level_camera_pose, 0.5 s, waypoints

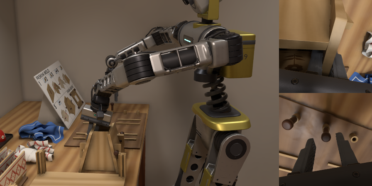R -147 549 1823, -1 100 2, 88 0 47, 37. L -186 539 1270, -26 96 3, -96 -26 7, 11. Base. Camera 1388, 0 27 96, 100 0 0
R463637706499600502588500547037 L454635568474596503404474507011 B500500500

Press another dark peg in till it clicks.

R463642706499600503588499547037 L454635567474596503404474507000
